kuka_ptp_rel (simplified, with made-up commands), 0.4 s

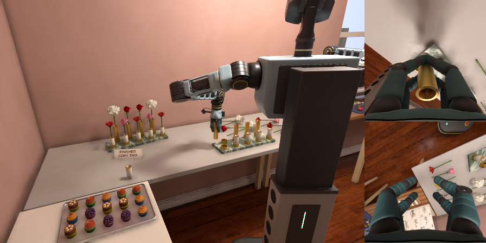R joints 107 65 -102 87 -83 94 111, 502 -388 1136, 0 0 -100, 0 100 0, 32, tips 19 -24 131, 19 24 131, -19 24 131, -19 -24 131. L joints 40 70 -64 119 -114 79 29, 378 283 926, 0 0 -100, 95 -32 0, 0, tips 20 3 130, 19 -3 130, -19 -3 130, -19 3 131. Torso joints 809. Base. Camera -831 439 1442, 93 4 -35, 3 -100 -3

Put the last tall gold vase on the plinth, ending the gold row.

R: PTP_REL {A1 0.14, A2 0.12, A3 0.05, A4 0.26, A5 0.00, A6 0.13, A7 0.14}
L: PTP_REL {A1 3.32, A2 -11.82, A3 -3.30, A4 -6.94, A5 -3.29, A6 3.23, A7 3.35}
